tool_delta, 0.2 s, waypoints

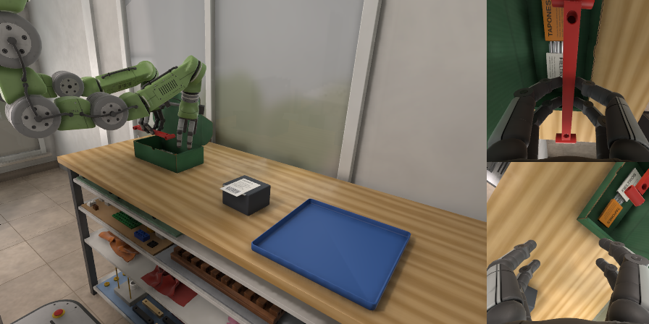R -200 330 1101, -14 97 20, 1 -20 98, 96, tips 18 -56 147, 18 56 147, -18 56 147, -18 -56 147. L -393 373 1335, 2 100 3, -61 3 -79, 13, tips 19 15 146, 18 -14 146, -18 -14 146, -18 15 147. Base. Camera 508, 1 36 93, 100 -3 0

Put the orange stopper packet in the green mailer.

R492522477496502519501t500499500i500501500m500500500r500499500 L528487503502500500487t500492497i500511495m500513495r500488496 B500500500
